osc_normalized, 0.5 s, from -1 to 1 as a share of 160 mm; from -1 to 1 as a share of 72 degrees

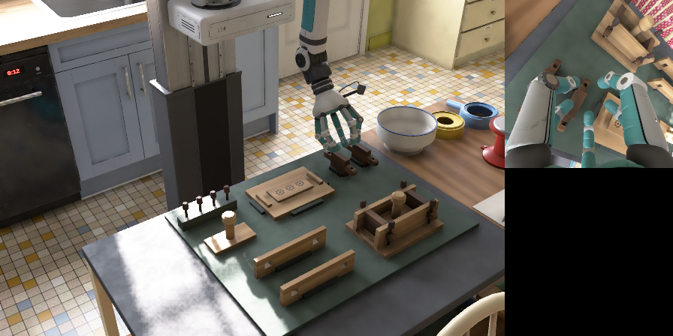R 508 116 115, 63 -2 -78, -26 -95 -19, 56, tips 0 -36 147, 34 -11 147, 21 29 146, -21 29 146, -34 -11 146. Base. Camera 1451 -829 956, -68 46 -57, 57 82 -2

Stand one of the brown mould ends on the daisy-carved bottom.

[-0.011, 0.000, -0.275, 0.002, 0.007, 0.006, 0.43, 0.000, 0.044, 0.000, -0.045, 0.015, 0.000, -0.016, -0.027, -0.003, 0.016, -0.027, -0.003, 0.037, 0.008, -0.003, 0.000, 0.000, 0.000]
